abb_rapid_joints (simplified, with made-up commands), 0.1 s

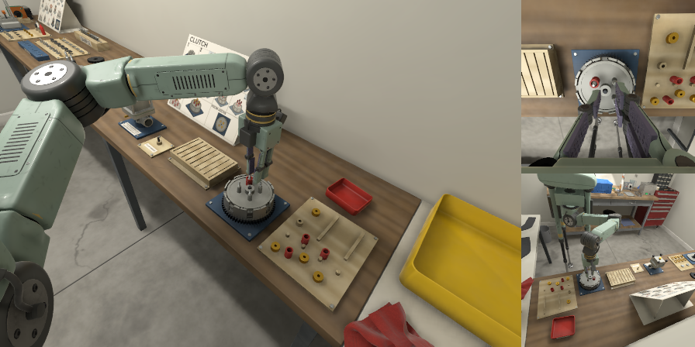R joints -65 102 79 102 76 98 -47, 704 108 131, 1 0 -100, 14 -99 0, 23. Torso joints 618. Base. Camera 378 -246 547, 52 54 -66, 76 -64 8
MoveAbsJ [-65.2,102.4,79.4,102.0,76.0,97.5,-46.6], v10, fine, tool0;
g_MoveTo 23.4;
Set_torso [618.2];
Set_base [0.0,0.0,0.0];

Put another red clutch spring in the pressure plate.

MoveAbsJ [-61.3,103.9,78.8,105.9,73.8,96.7,-54.6], v400, fine, tool0;
g_MoveTo 27.4;
Set_base [0.1,0.0,0.0];
